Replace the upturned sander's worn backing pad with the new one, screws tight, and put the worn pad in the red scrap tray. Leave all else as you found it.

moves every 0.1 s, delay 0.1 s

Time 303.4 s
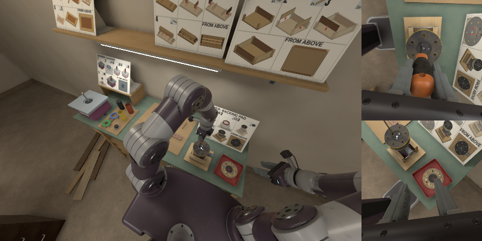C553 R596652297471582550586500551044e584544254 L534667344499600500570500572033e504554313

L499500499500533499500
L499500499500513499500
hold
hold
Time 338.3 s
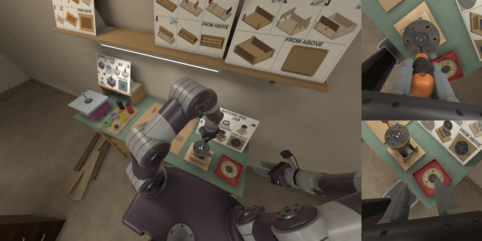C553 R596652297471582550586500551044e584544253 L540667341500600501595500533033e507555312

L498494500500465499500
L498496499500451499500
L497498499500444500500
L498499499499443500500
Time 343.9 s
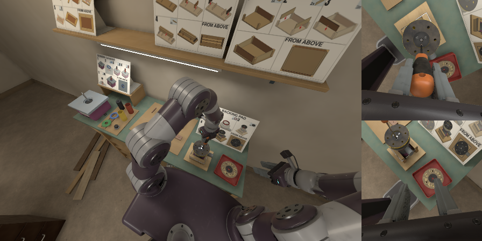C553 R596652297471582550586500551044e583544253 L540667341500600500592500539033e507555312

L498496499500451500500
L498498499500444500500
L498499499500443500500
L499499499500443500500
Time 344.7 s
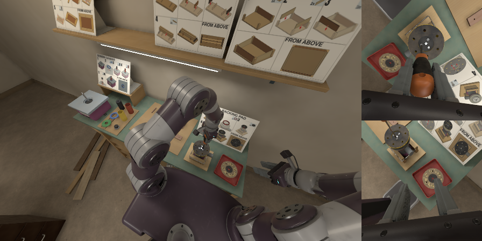C553 R596652297471582550586500551044e583544253 L539666340500600500464500593033e506554311

L499499499500443500500
L499499499500443500500
L499499498500442499500
L499499498500442499500
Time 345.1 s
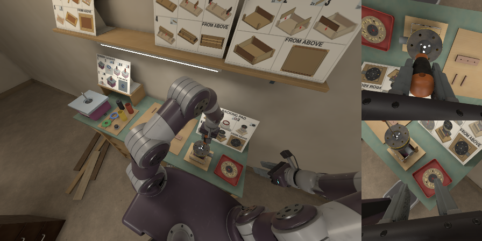C553 R596652297471582550586500551044e583544253 L540666340499600500407500536033e506554311

L499499498500443499500
L500499499500443499500
L500499500499443499500
L500499500499443499500
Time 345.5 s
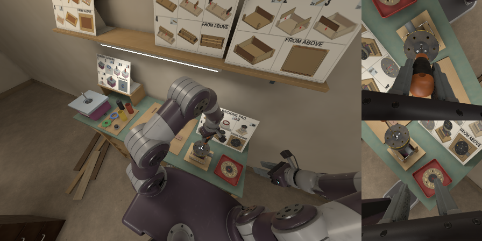C553 R596652297471582550586500551044e583544253 L540666340500600500410500456033e506554311

L499499500500442500500
L499499499500443500500
L499499499500443500500
L499499500500443499500
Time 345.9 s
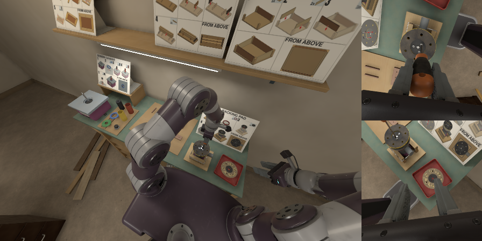C553 R596652297471582550586500551044e583544253 L540666340500600500473500404033e506554311

L499500500500445499500
L499503500500458500500
L499505499500476500500
L499504499500509500500
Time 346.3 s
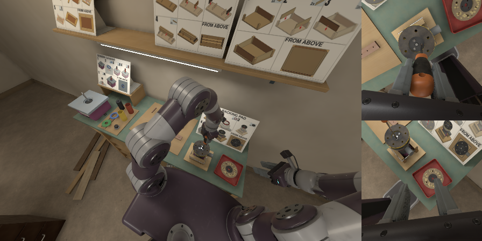C553 R596652297471582550586500551044e583544253 L540667341500600500540500408033e507555311

L498501498500538500500
L498500498500553500500
L498500498500556500500
L498500499500556501500
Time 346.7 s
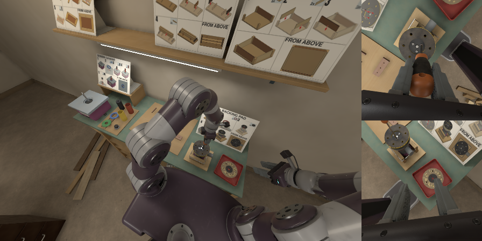C553 R596652297471582550586500551044e583544254 L540667340500600500487500401033e507555312

L498500499500556501500
L498500499500556500500
L498500499500556500500
L498500500500556500500
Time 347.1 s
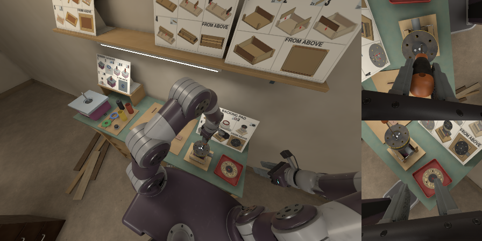C553 R596652297471582550586500551044e583544253 L540667340500600500419500441033e507555311

L498500500500555501500
L498500500501555501500
L498500500501556500500
L498500500501556500500
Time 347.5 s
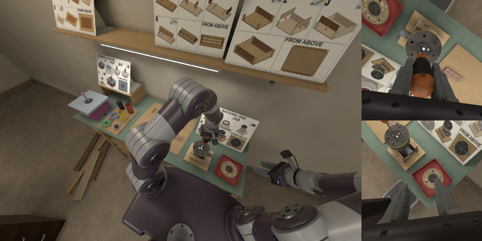C553 R596652297471582550586500551044e583544253 L540668340500600500402500518033e507555312

L499500501500556501500
L499500501501556501500
L499500500501556500500
L499500500501556500500
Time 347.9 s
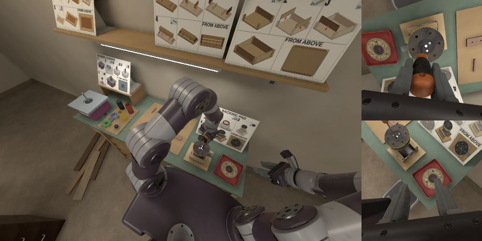C553 R596652297471582550586500551044e583544253 L540668340500600500446500584033e507555312

L500500500501555500500
L500500500500555500500
L500500500500556500500
L499500499500556500500
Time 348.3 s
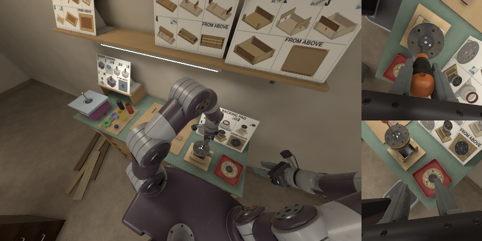C553 R596652297471582550586500551044e584544253 L540668341499600500523500597033e507555312

L499500499501556500500
L499500499500556500500
L499500499500552500500
L499500499500534500500
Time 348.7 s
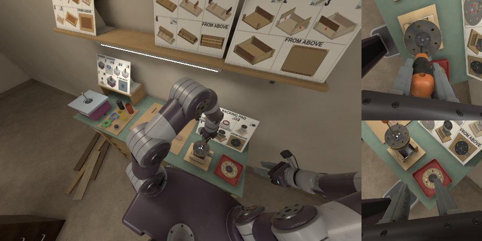C553 R596652297471582550586500551044e583544254 L540668341499600500586500550033e507555312

hold
hold
hold
L498497499500492499500
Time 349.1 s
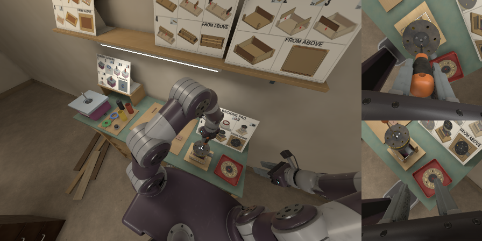C553 R596652297471582550586500551044e583544253 L540668341499600500595500532033e507555312

L498494500500481499500
L498494500499465500500
L498496499499451500500
L498498499500444500500
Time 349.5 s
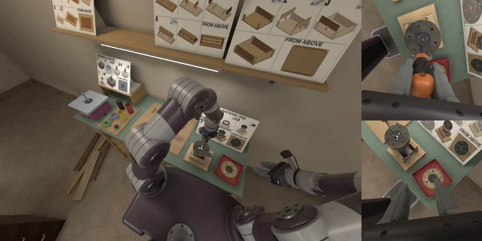C553 R596652297471582550586500551044e583544253 L540666341500600500577500564033e506555311

L498499499500443500500
L498500499500443499500
L499499499500443499500
L499499498499443500500
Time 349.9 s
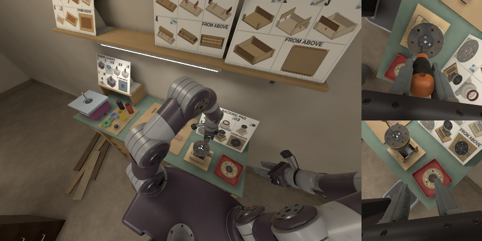C553 R596652297471582550586500551044e583544253 L539666341500600500505500600033e506554311

L499499498499443500500
L499499498500442499500
L499499498500442499500
L499499498500443499500
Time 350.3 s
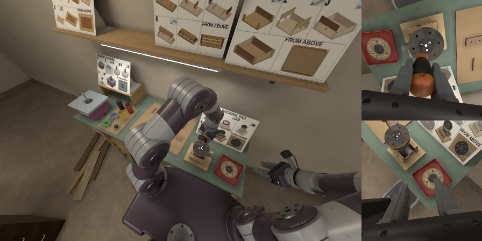C553 R596652297471582550586500551044e583544253 L540666340500600500429500571033e506554311

L499499499500443500500
L499499499500443500500
L499499499499442499500
L499499499500443499500
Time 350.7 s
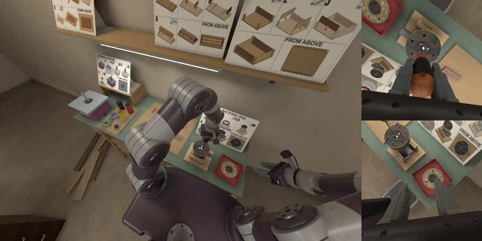C553 R596652297471582550586500551044e583544253 L540666340499600500400499496033e506554311

L499499499500442499500
L500499499500442499500
L500499499500443499500
L500499500500443500500
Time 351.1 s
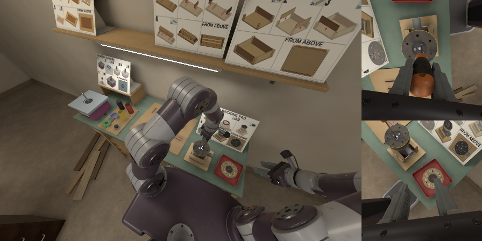C553 R596652297471582550586500551044e583544253 L540666340500600500436500423033e506554311

L499499500500443500500
L499499500500443499500
L499499500500445499500
L498502500500457500500
